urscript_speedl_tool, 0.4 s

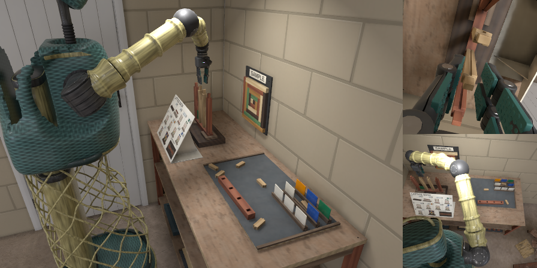R 0 496 1762, 0 100 1, -95 1 -32, 26. Base. Camera 1670, -1 44 90, 100 2 0

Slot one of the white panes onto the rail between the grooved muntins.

speedl(in_tool([0.239, -0.025, 0.000, 0.00, 0.00, 0.00]), a=5)
rq_move(196)
set_base([0.000, 0.000, 0.000])
